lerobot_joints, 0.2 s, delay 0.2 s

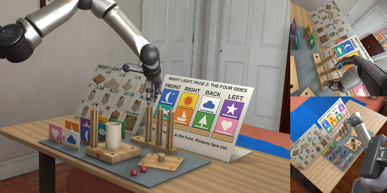R joints 138 31 -59 92 -101 54 63, 362 -537 213, -1 1 -100, 100 1 -1, 42, tips 13 12 104, 20 66 106, 5 66 105, -8 34 55. Torso joints 824. Base. Camera -1076 -964 526, 94 29 -20, 31 -95 4
{"j1.pos": 138.2, "j2.pos": 31.2, "j3.pos": -59.4, "j4.pos": 92.1, "j5.pos": -101.2, "j6.pos": 54.1, "j7.pos": 63.0, "grip.pos": 52, "thumb_x.pos": 12.7, "thumb_y.pos": 12.0, "thumb_z.pos": 103.9, "index_x.pos": 20.3, "index_y.pos": 66.3, "index_z.pos": 105.7, "middle_x.pos": 5.3, "middle_y.pos": 66.1, "middle_z.pos": 105.1, "ring_x.pos": -8.2, "ring_y.pos": 33.9, "ring_z.pos": 55.1, "t1.pos": 823.7, "forward.pos": 0.0, "left.pos": 0.0, "turn_left.pos": 0.0}

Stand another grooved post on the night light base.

{"j1.pos": 126.2, "j2.pos": 33.8, "j3.pos": -55.7, "j4.pos": 77.6, "j5.pos": -93.9, "j6.pos": 42.9, "j7.pos": 87.7, "grip.pos": 53, "thumb_x.pos": 12.8, "thumb_y.pos": 11.0, "thumb_z.pos": 104.4, "index_x.pos": 20.2, "index_y.pos": 66.4, "index_z.pos": 105.6, "middle_x.pos": 5.3, "middle_y.pos": 66.2, "middle_z.pos": 105.5, "ring_x.pos": -8.2, "ring_y.pos": 33.7, "ring_z.pos": 54.5, "t1.pos": 823.7, "forward.pos": -0.2, "left.pos": -0.1, "turn_left.pos": 0.0}
